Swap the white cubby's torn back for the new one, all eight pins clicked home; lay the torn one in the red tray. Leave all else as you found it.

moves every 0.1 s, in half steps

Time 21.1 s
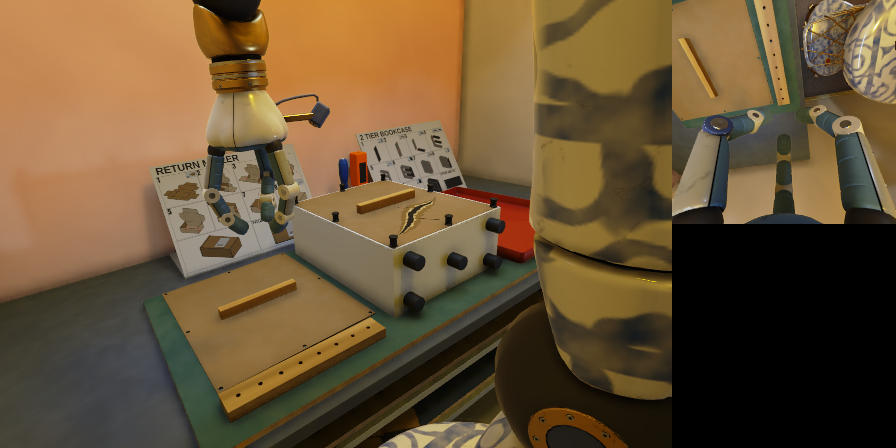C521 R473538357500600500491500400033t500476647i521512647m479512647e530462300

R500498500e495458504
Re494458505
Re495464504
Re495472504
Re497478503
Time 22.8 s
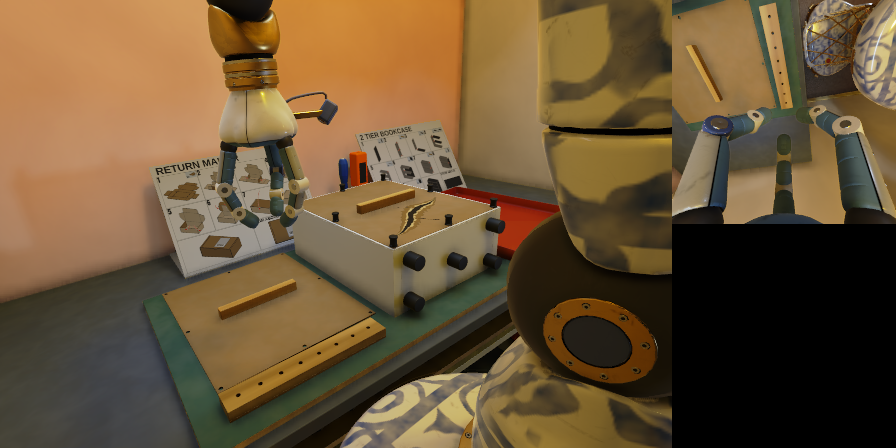C521 R477538362500600500490500400033t500476647i521512647m479512647e531449308

B517454500
B520448500
B523442500
B524439500
B525436500
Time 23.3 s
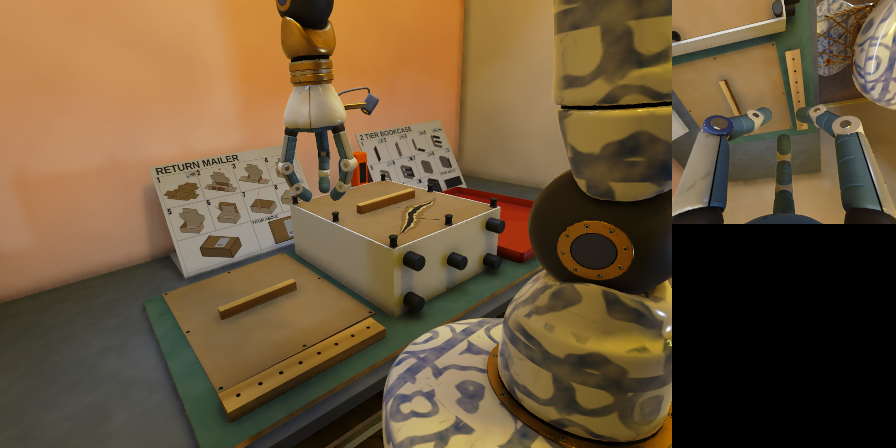C521 R493538388500600500490500400033t500476647i521512647m479512647e547449333

B525434500
B525435500
B524438500
B523443500
B520449500
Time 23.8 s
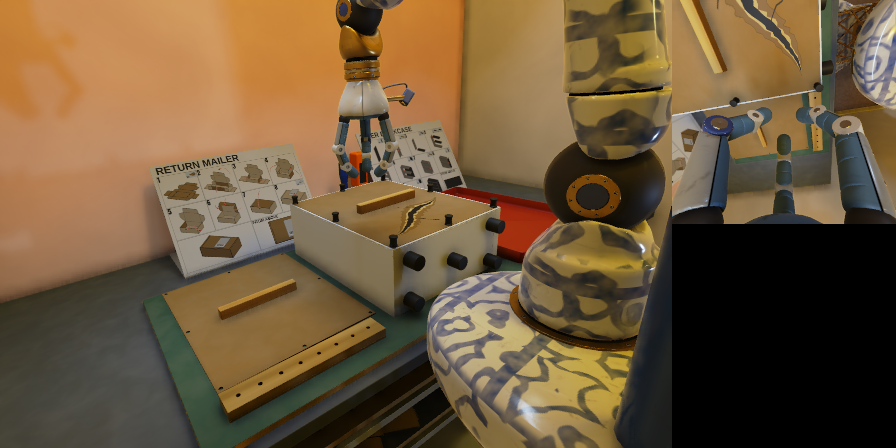C521 R512538418500600500490500400033t500476647i521512647m479512647e566449363

B517455500
B514462500
B511471500
B508481500
B504491500
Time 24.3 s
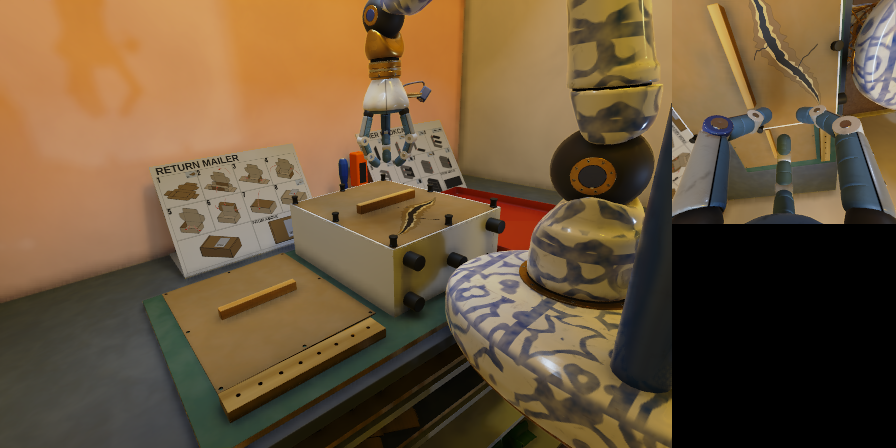C521 R523538435500600500490500400033t500476647i521512647m479512647e577449379

hold
hold
hold
hold
R500504487
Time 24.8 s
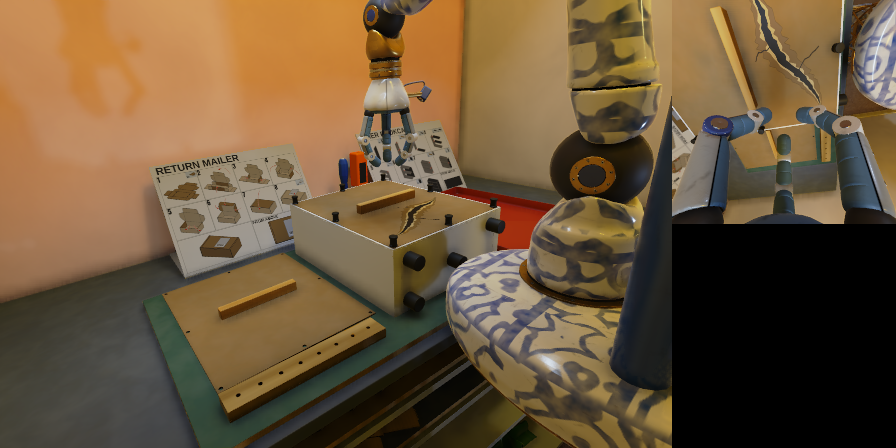C521 R523538435500600500490500400033t500476647i521512647m479512647e577449380

R497512471
R495524444
R493534420
R492540403
R491544395
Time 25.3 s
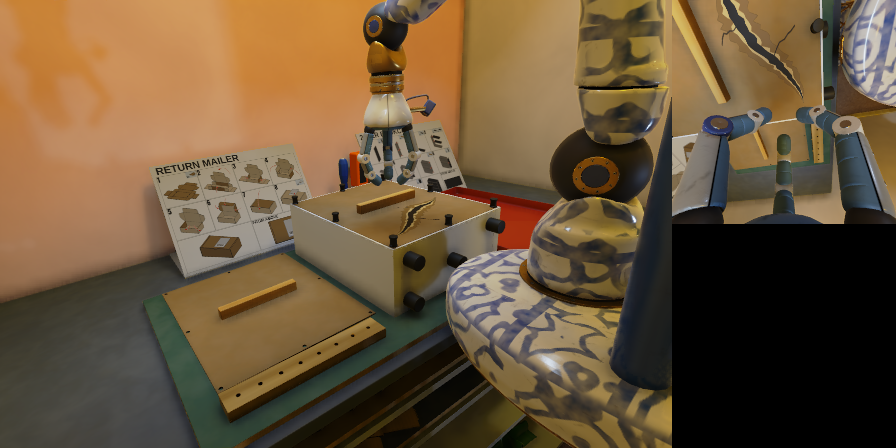C521 R522545419500600500490500400033t500476647i521512647m479512647e581448375

R492550405
R495554421
R495552447
R497548468
R499534486
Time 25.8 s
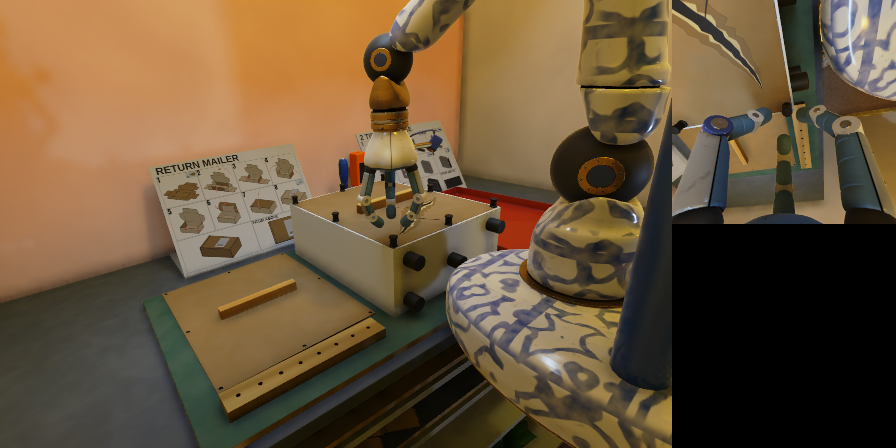C521 R520558401500600500490500400033t500476647i521512647m479512647e581448373

R499522496
R500510500500498500500
R500504500
hold
R500500500
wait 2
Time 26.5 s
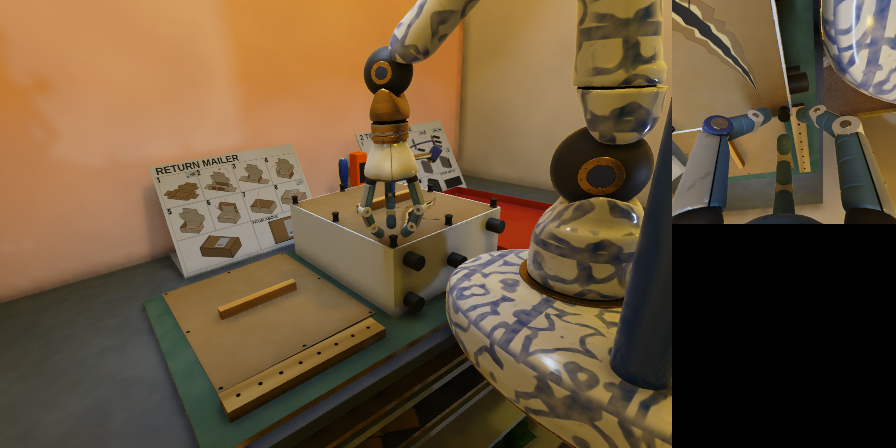C521 R520561400500600500491500400033t500476647i521512647m479512647e579449374

R503514500t500506500i495497500m505497500
R503526500t500511500i490494500m510494500
R503526500t500512500i489494500m511494500
R502520499t500502499i497498498m503498498
R502512499t500506497i491495495m509495495
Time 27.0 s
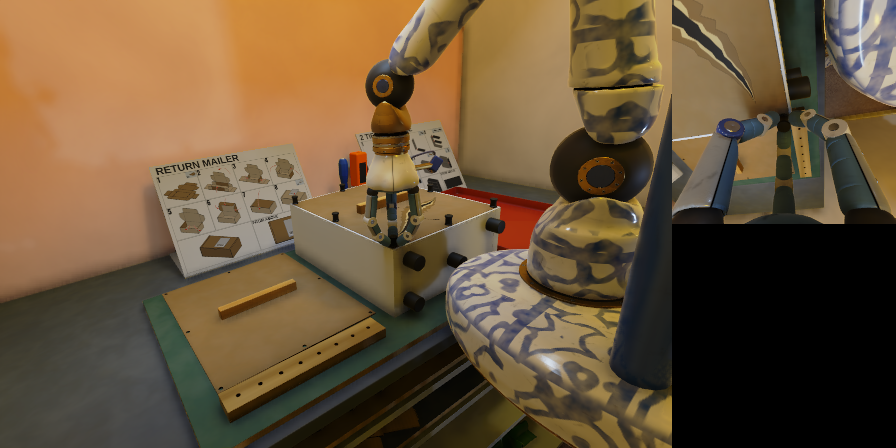C521 R521566400500600500491500400013t500485647i512507647m487507647e576449376

R500506500t500511494i487492492m513492492
Rt500509497i491495496m510495496
Rt500508496i491495495m510494495
R500500500t500509496i490494495m511494494
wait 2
R500500500500502500500i490494494
R500498500500508500500
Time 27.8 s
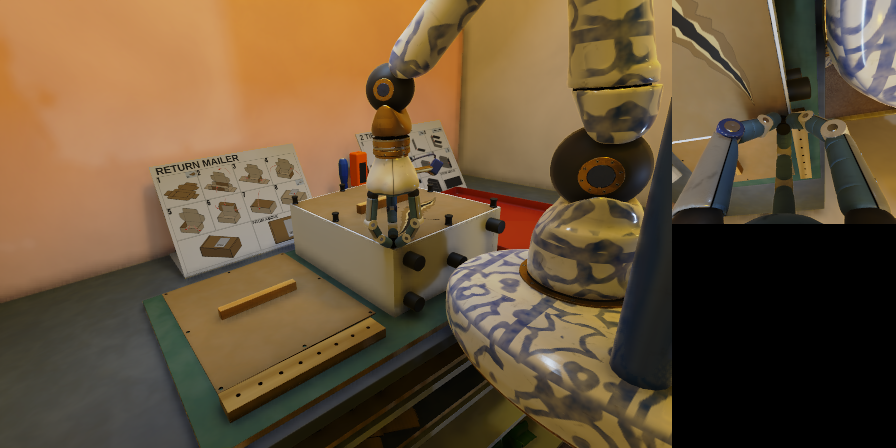C521 R521567400500600500491500400007t500488646i510506645m490506645e575449376

R500496500500520500500
R500494500500550500500
R500492500500578500500t500510495i488493493m512492493
R500492500500592500500t500512494i486493491m514491491
R500492500500596500500t500513493i484492490m515490490
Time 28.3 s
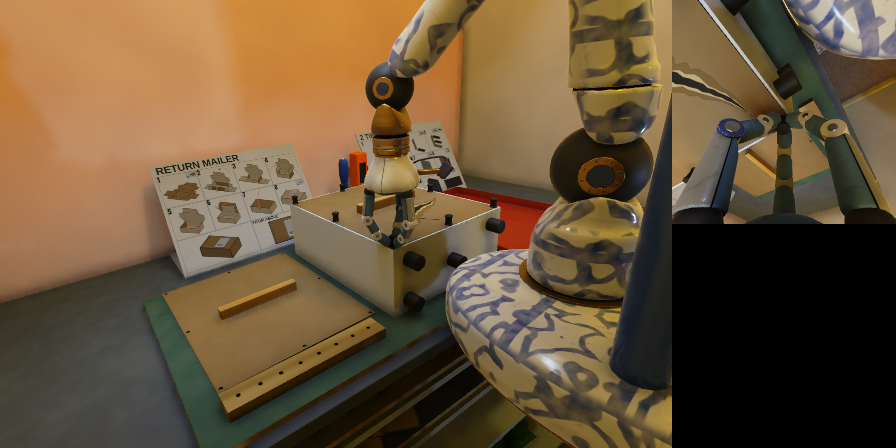C521 R521567400500600500444500417007t500488646i510505645m490506645e576449376

R500492500500598500500
R502492499501596502500
R502492499501596502500m515489490
R500490500500596500500
R500490500500596500500
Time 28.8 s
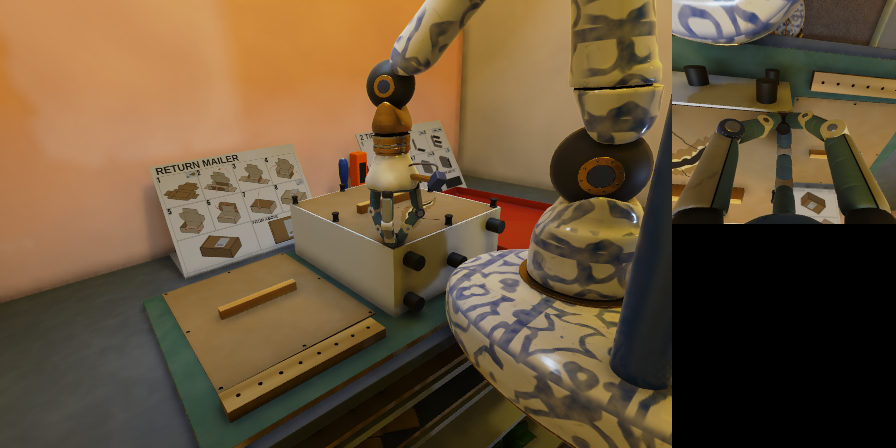C521 R520566400500600500400500490007t500488646i510505645m490506645e576449376

R502494499500592500500
R502494499500568500500
R501494502500542500500
R501494502500520500500
Rt500509496i490495494m510493494
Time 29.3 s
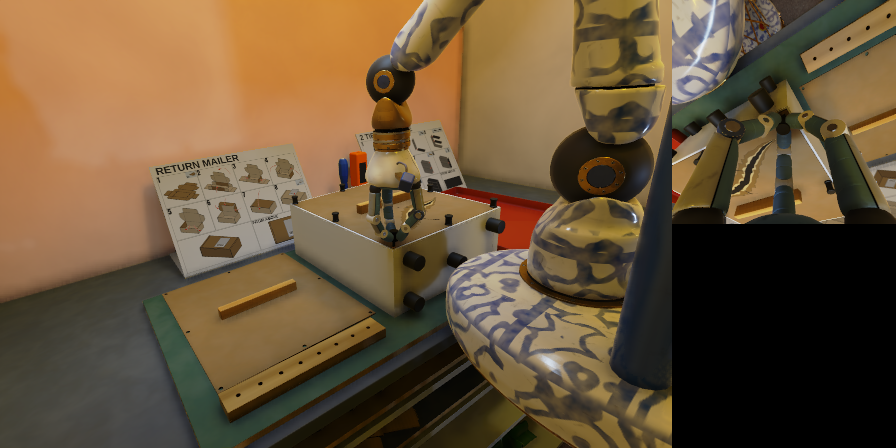C521 R521564400500600500409500541007t500488646i510505645m490506645e577449375

R500500500
hold
R500498500
R499482498
R495466494
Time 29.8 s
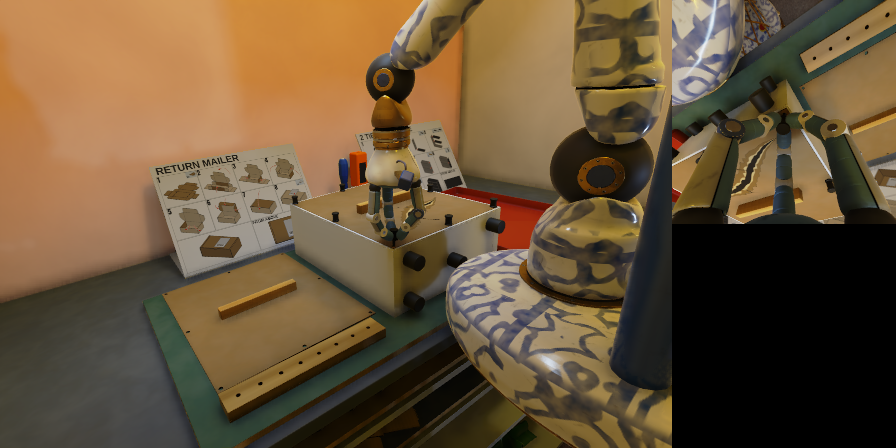C521 R520563400500600500409500542007t500488646i510505645m490506645e578449374

R478460474
R459464454
R442486436t500510495i488494493m511492493
R438514432t500511494i487493492m512491492
R455554449t500513493i485492491m514490491
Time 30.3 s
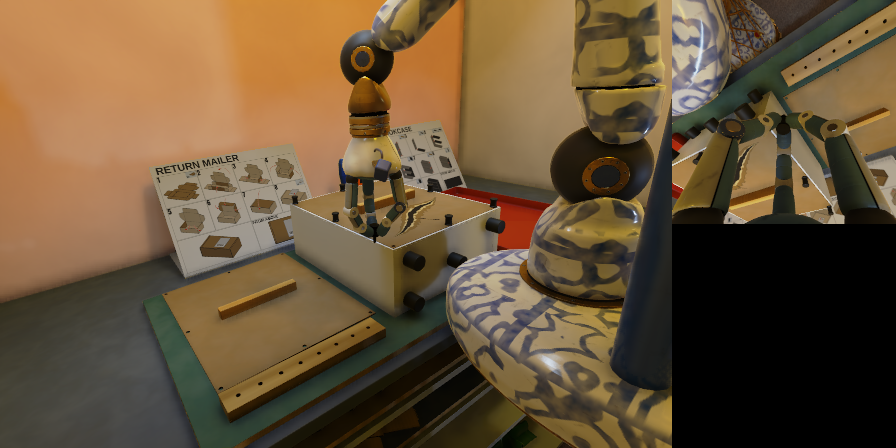C521 R510558388500600501409500542007t500488646i510505645m490506645e575449374

R473590470i484492490m515490490
R490612488
R497612497
R503600500
R501578502
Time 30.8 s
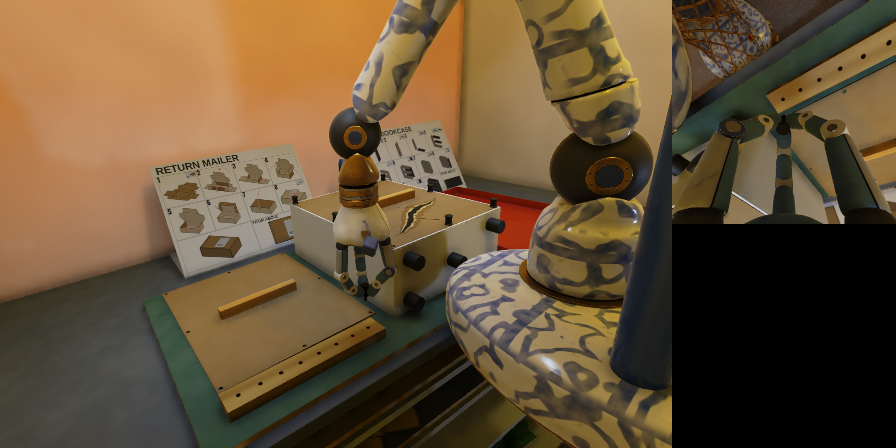C521 R506583384501600500409501542007t500488646i509505645m490506645e554455381

R503552500
R501528502
R501514502t500511494i487493492m512491492
Rt500509496i490495495m510492494
R500502500
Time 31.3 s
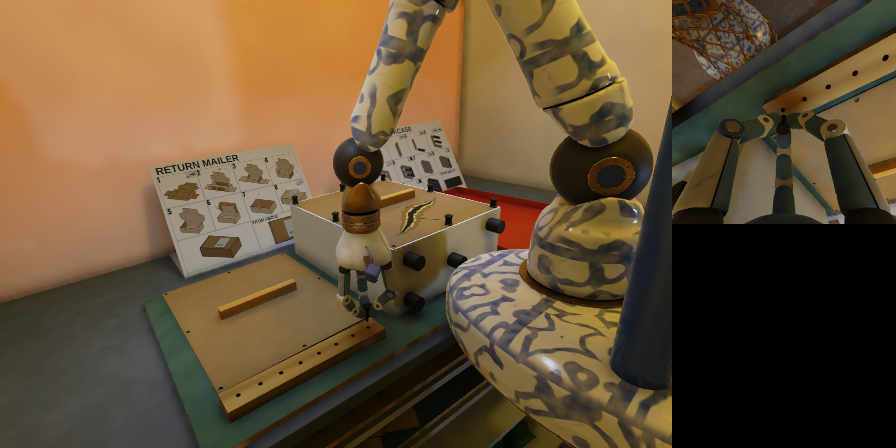C521 R506591384500600500409500542007t500488646i510505645m490506645e547458383

Ri490495494
Rt500509495
hold
hold
R503506500
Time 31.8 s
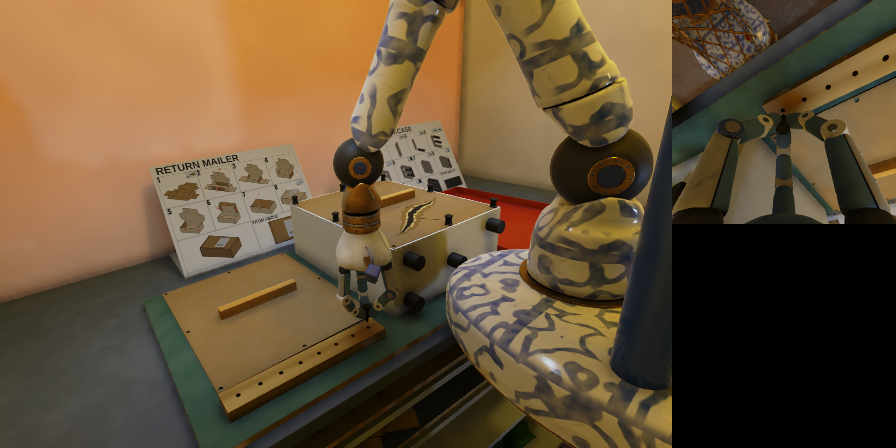C521 R506591384500600500409500542007t500488646i509505645m490505645e547458383

R503514500
R501516502
R501516502
R500516500
R500518500
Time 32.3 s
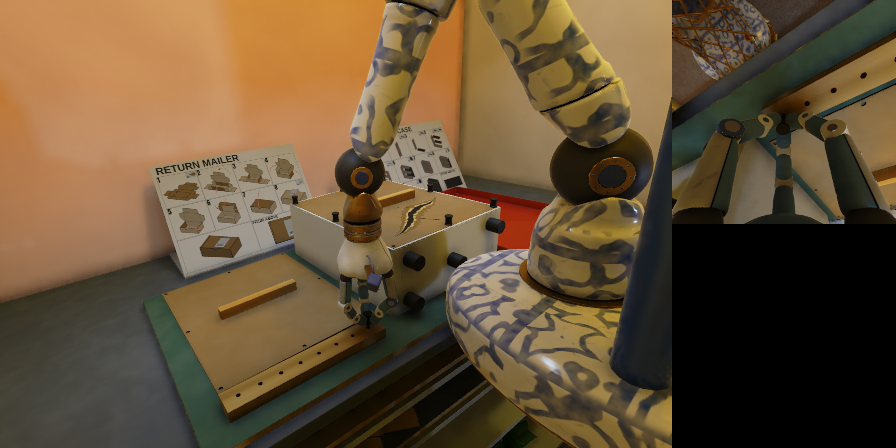C521 R507595384500600500409500542007t500487646i509505645m490505645e544460384

R500514500
R500512500
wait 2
Rt500507497i492496496m509494495
R500500500t500503499i497498499m503498499
R500498500t500499500i501500500m499500500
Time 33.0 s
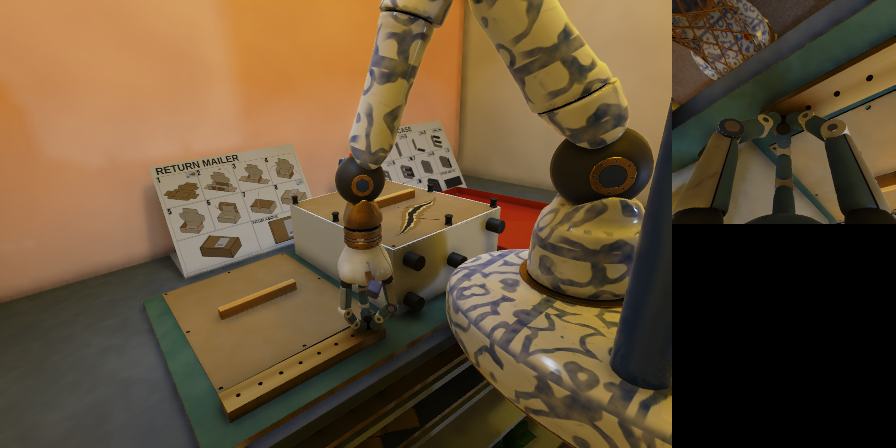C521 R506598384500600500409500542008t500487646i510506645m490506646e542461384

Rt500499500i501501500m499501500
R501498502t500498499i501501499m498501499
R501494502t500498500i502501500m498501500
R500478500t500494500i505503500m494503500
R500456500t500491501i508505501m492505501
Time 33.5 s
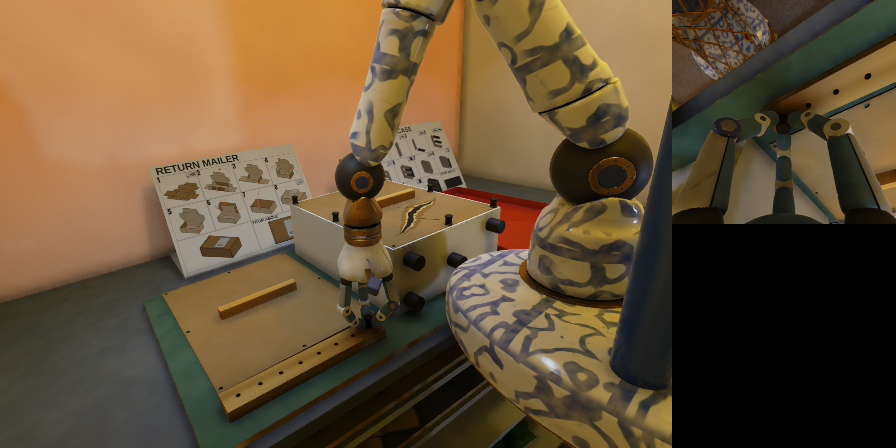C521 R507596384500600500409500542015t500483646i513507645m486508646e544460384

R500424500i508505501
R500398500m495503501
R502382499500504500500
R500376500499510498500
R508386506499530498500
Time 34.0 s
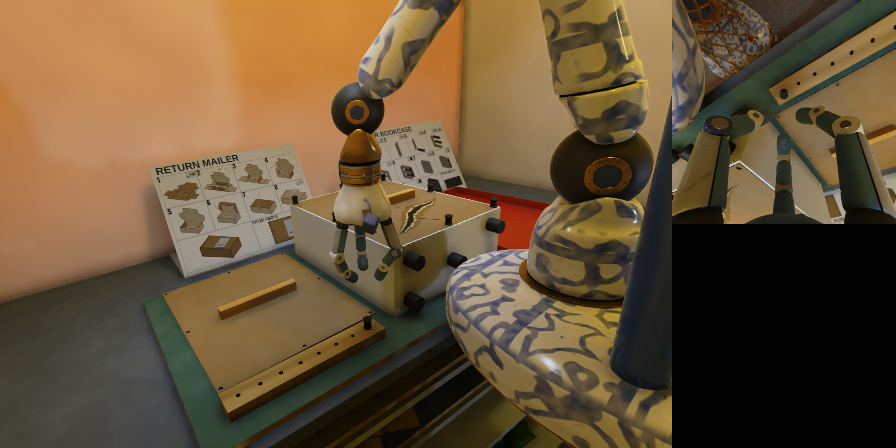C521 R507570384500600500411500545032t500476647i521512646m479512647e566451378

R520406517499552498500
R546440540500574500500
R571470561500586500500
R590488574499592498500
R599496582499594498500
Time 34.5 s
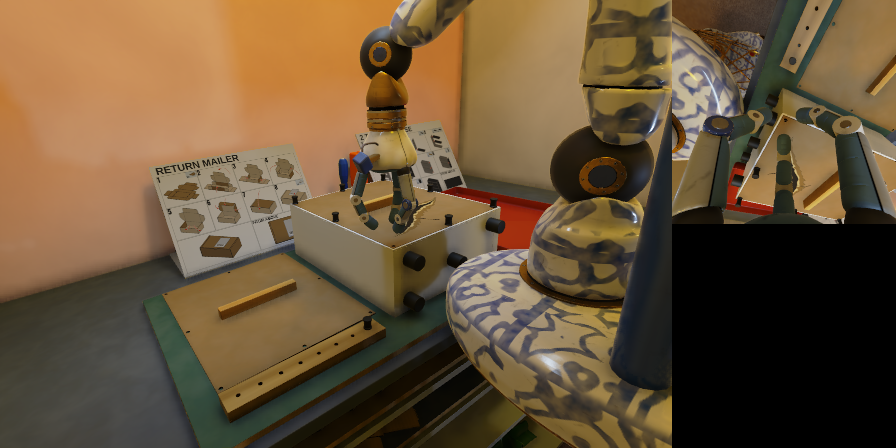C521 R520555396499600500456500590032t500476647i521512646m479512647e584448371

R601500585500592497500
R600500583500592497500
R592500577502592499500
R584504570503592497500
R567514556502586496500
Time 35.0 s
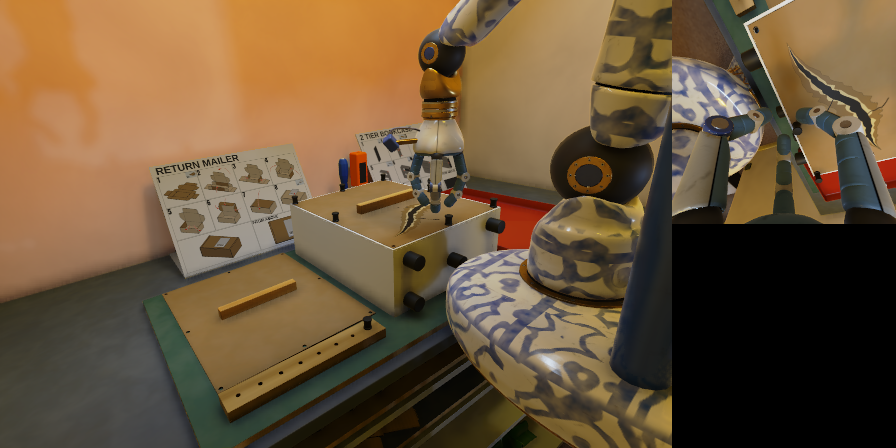C521 R545556416499600499537501593032t500476647i521512646m479512647e591449366

R546526540500576497500
R523526522502552499500
R509520508502528499500
R503510500502510499500
R500506500
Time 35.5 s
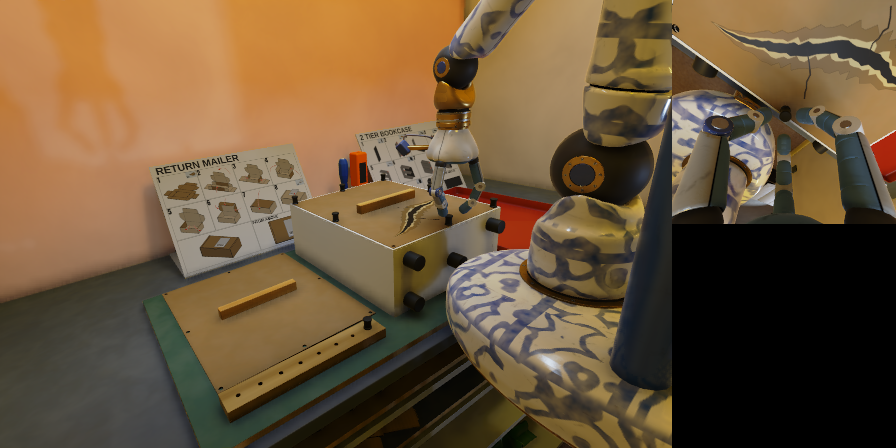C521 R551561421500600499571501570032t500476647i521512646m479512647e588448369

hold
hold
hold
R500514503t500506500i496498500m505497500
R499526506t500511500i491495500m510495500
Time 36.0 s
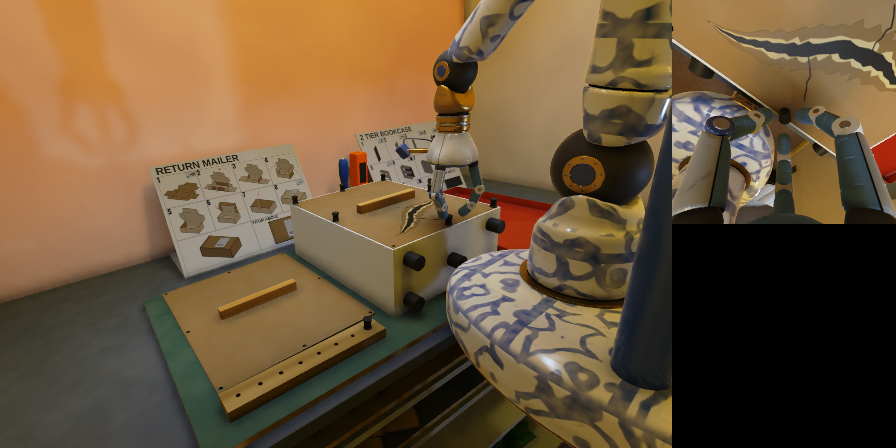C521 R551563422500600500571500571027t500479647i519511646m481511647e588448370

R498528504t500512500i491494500m511494500
R500522503t500505500i492495500m505497500
R500514500t500500499i496497500m504497500
Rt500503498i498499499m504498498
Rt500508497i494497496m509495495
Rt500512495i488493492m514492492
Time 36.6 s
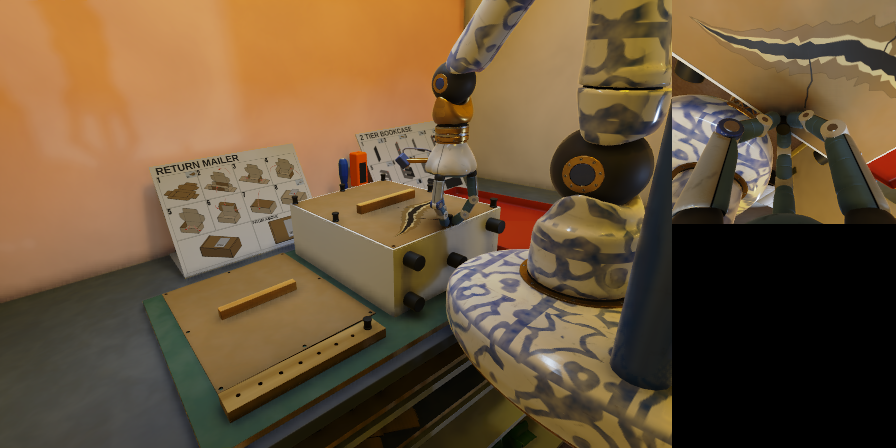C521 R551567422500600500571500571008t500488646i510506646m490506646e585448374

R500502500t500515493i484491490m517490489
Ri484491489m518489488
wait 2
R501498502500492500500t500514493i485491490
R501496502500480500500
R501494502500450500500
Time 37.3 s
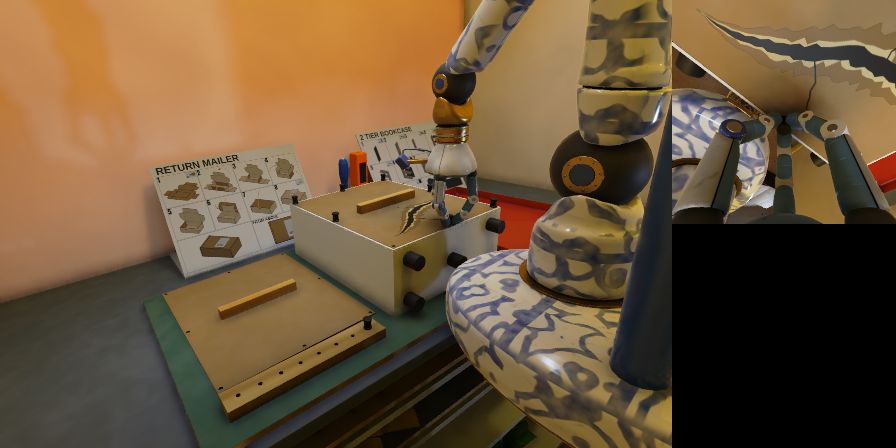C521 R551567422500600499563501578007t500488646i509506645m490506646e585448373

R500492500502422499500
R500492500502408499500
R501492502500404500500
R500492503498404501500
R500492503500404500500
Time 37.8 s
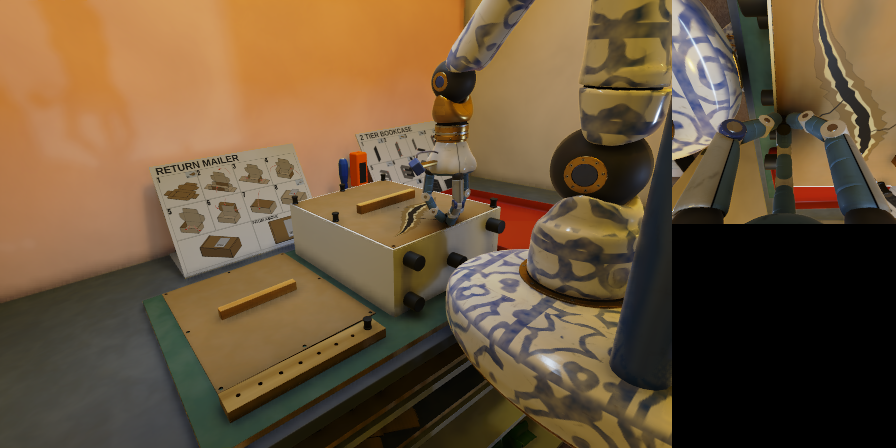C521 R551566422500600499484501599007t500488646i510506645m490506646e585448373

R501492502500404500500
R500492500500404500500
R500494500500404500500
R498496501500410500500
R500494503500430500500
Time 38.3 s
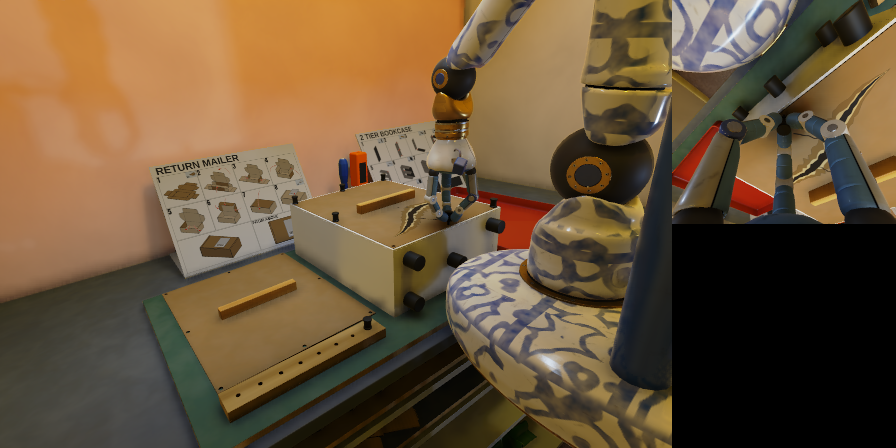C521 R551565422500600500416500554007t500489646i510506645m490506646e587448373

R501494502500458500500
R500496500500480500500
hold
hold
hold
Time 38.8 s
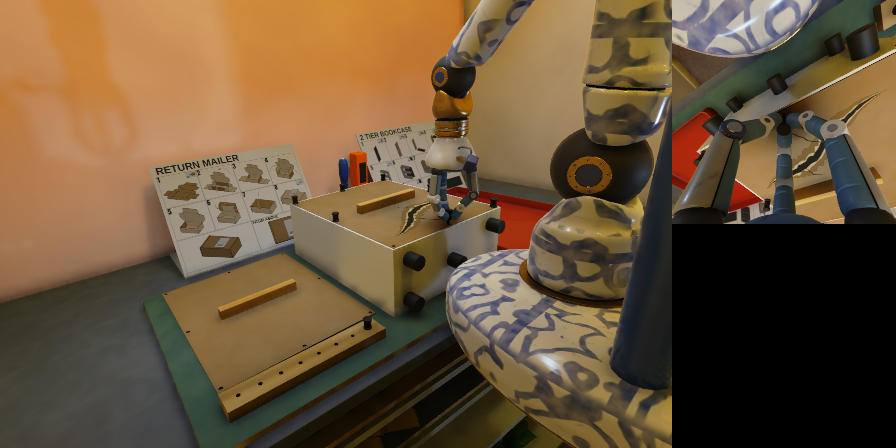C521 R551564422500600500409500542007t500489646i510506645m490506646e587448372

R499482498
R496466495t500515492i485492491
R478458479
R455460462
R426474442
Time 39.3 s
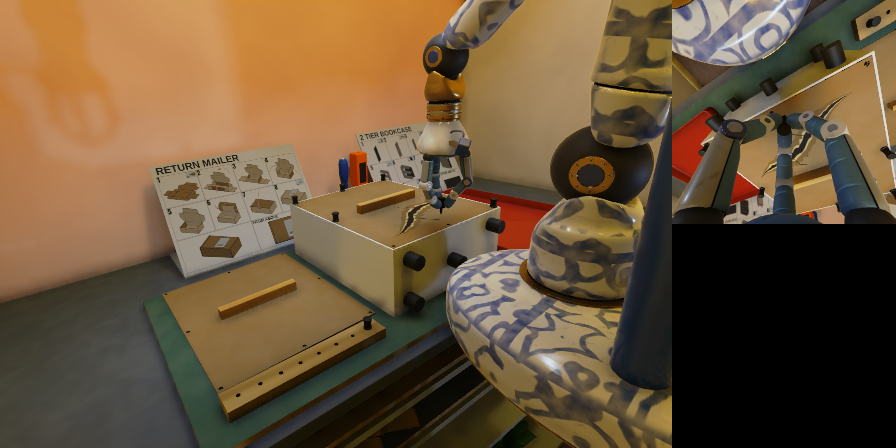C521 R544556416501600500409500542007t500489646i509506645m490507646e591449368

R409492425
R400500417
R395500413
R397500414
R397504414
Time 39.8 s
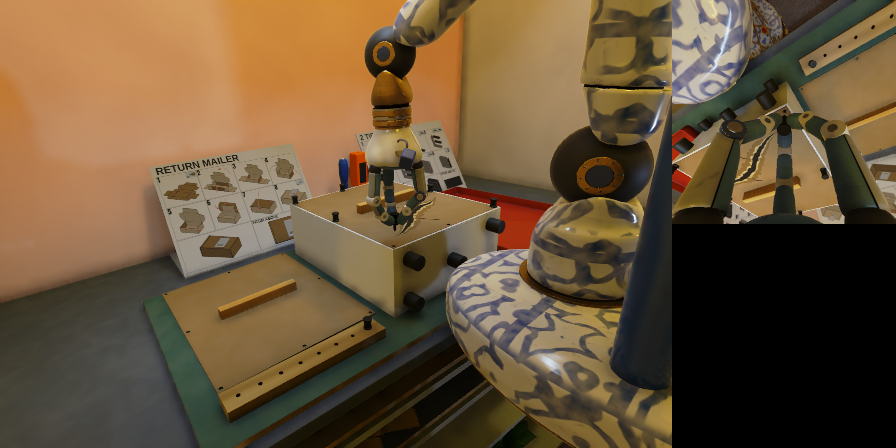C521 R518555394501600501409501542007t500489646i509506645m490507646e584448371

R399512415
R408528423
R429562442
R452594461e406524521
R476612481500500503500
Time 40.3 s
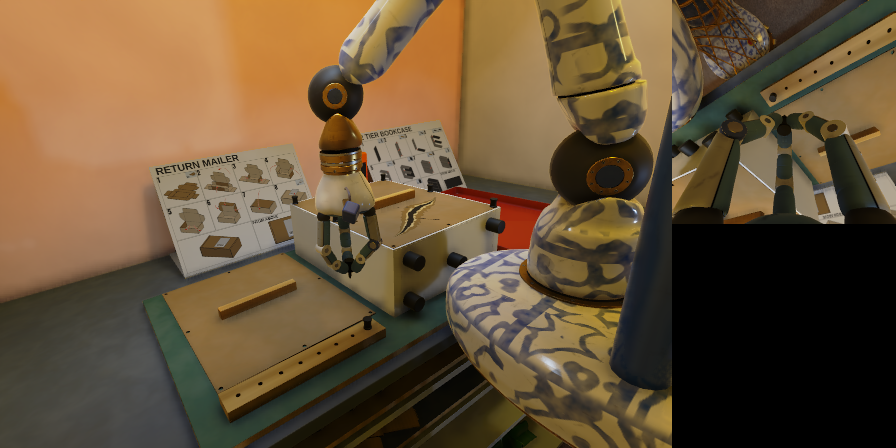C521 R500567380501600500410501543007t500489646i509506645m490507646e562452378

R494610492
R500596500
R501576502
R501550502
R503528500
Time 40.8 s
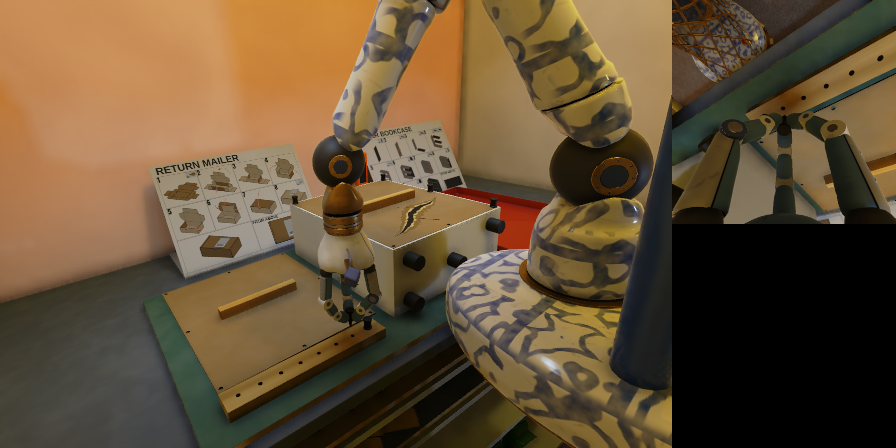C521 R499590379500600500410500543007t500489646i509506645m490507646e545459381

R501514502
R501506502t500515491i486491491m518490488
hold
hold
R500500500
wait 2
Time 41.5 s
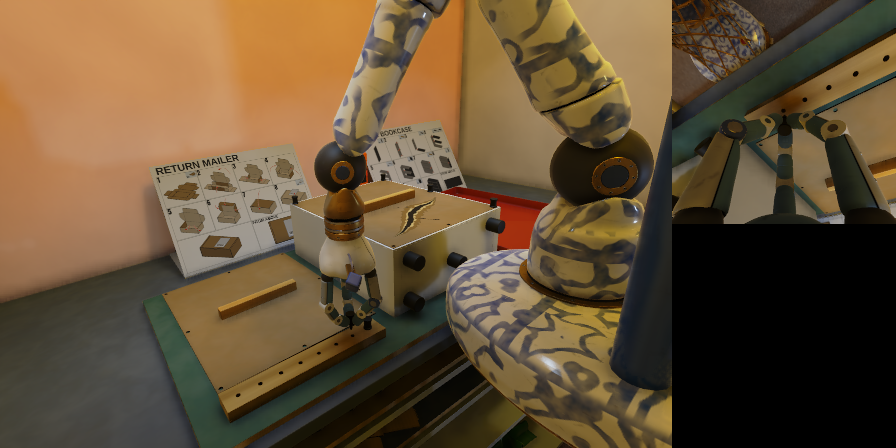C521 R500591379500600500409500543006t500490646i510507645m491507646e543460381

hold
R501508502
R503514500
R503518500
R501516502
R500516500
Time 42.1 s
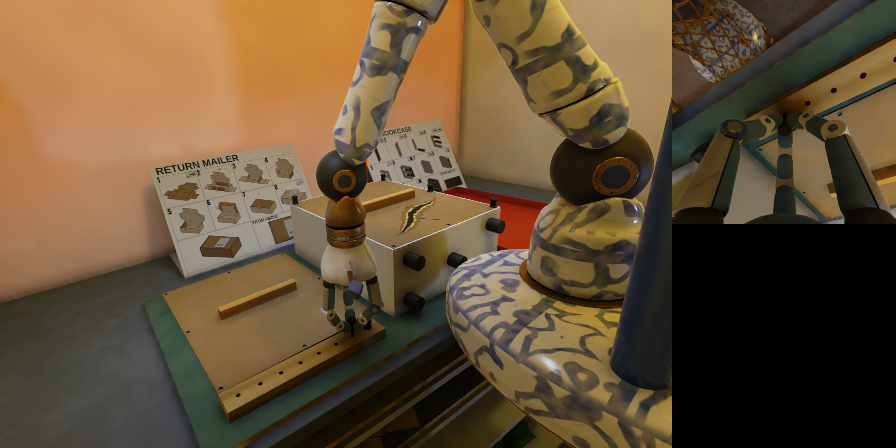C521 R500595379500600500410500543006t500490646i510507645m491507646e541462381

R500516500
R500514500
R500512500
hold
Ri485492491m517490489
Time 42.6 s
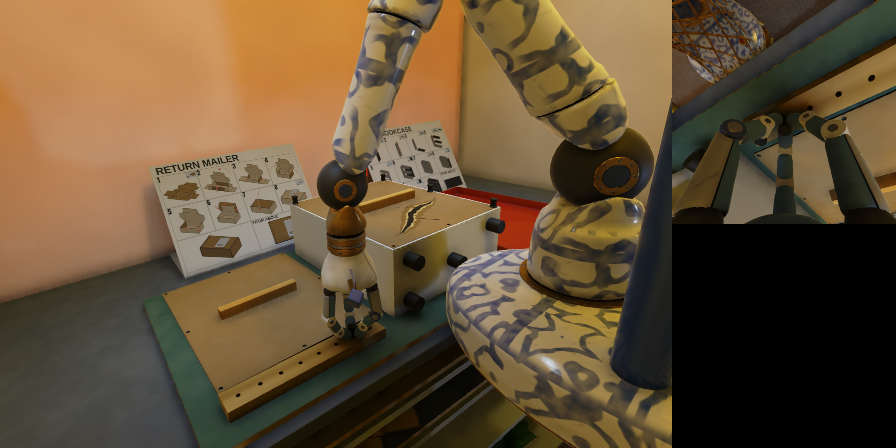C521 R500598379500600500409500543006t500490646i510507645m491507646e538463381

hold
hold
Rt500507496i492496496m509494495
R500502500t500499500i500499500m501500500
R500500500i501500500m499500500
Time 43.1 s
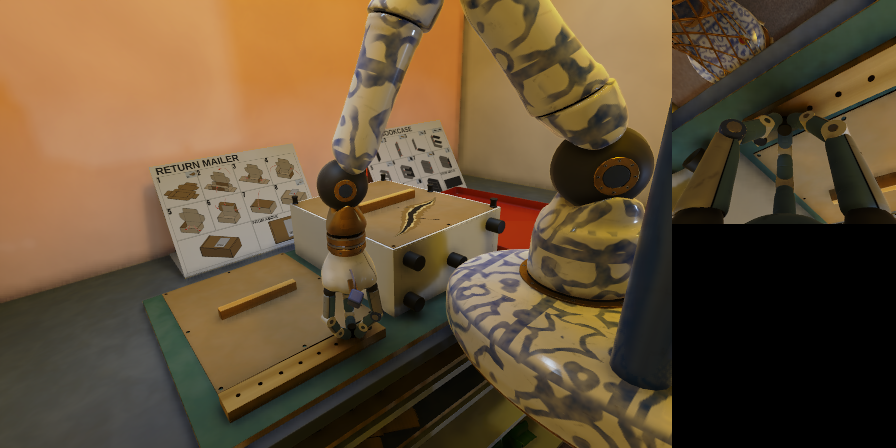C521 R500598379500600500409500542008t500489646i510507646m490507646e538463381

Rt500499500i501501500m499501500
R500498500t500499500i501501500m498501500
R500494500t500498500i502502500m498502500
R500476500t500490500i508504500m492504500
R500452500t500489500i509504500m491504500
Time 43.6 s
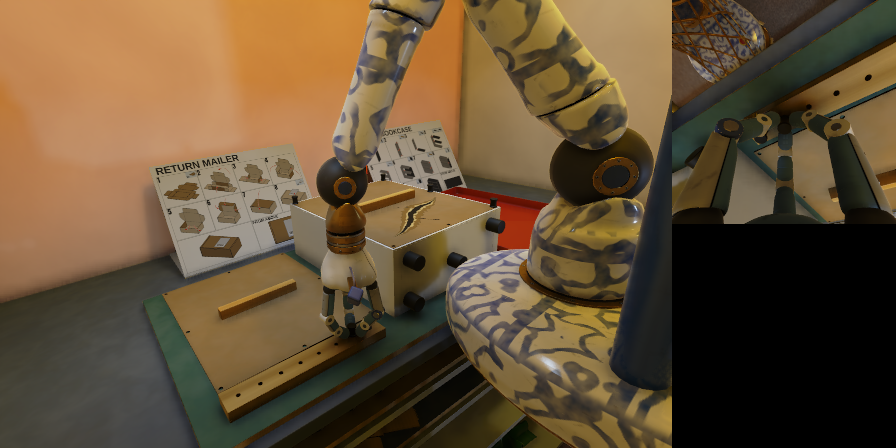C521 R500596379500600500410500543016t500484646i514509646m487510646e540462381

R500414500
R501386502i504502501
R505370503
R512368508499502498500
R534388526499508498500
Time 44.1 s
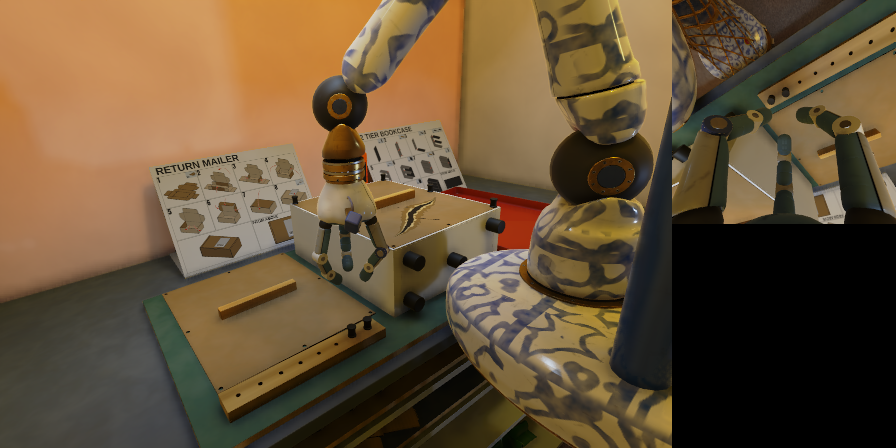C521 R500570379499600500409499543033t500476646i521512647m479513646e563451377

R560416547499520498500t500500501
R586452569499538498500
R603482581500556497500
R610496586500568497500
R611500587502574499500
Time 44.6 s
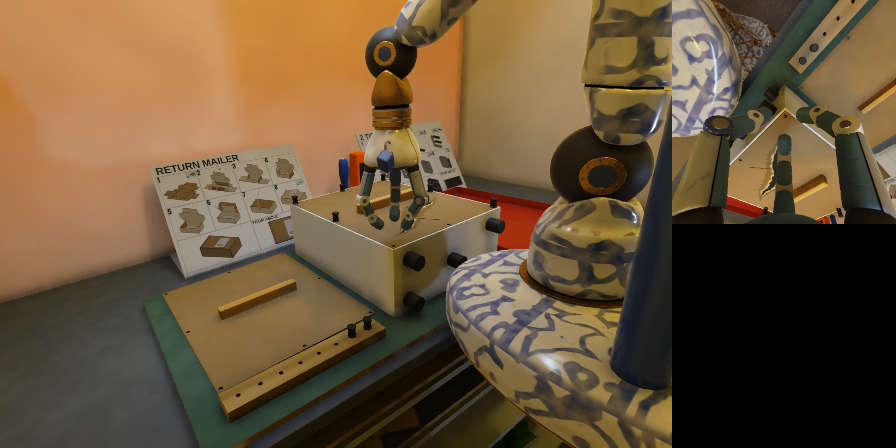C521 R523555397499600499432500574033t500476647i521512647m479513646e586448370

R613500586502576499500
R613500586500578497500
R612500589500578497500
R611502587500578497500
R612500589502578496500
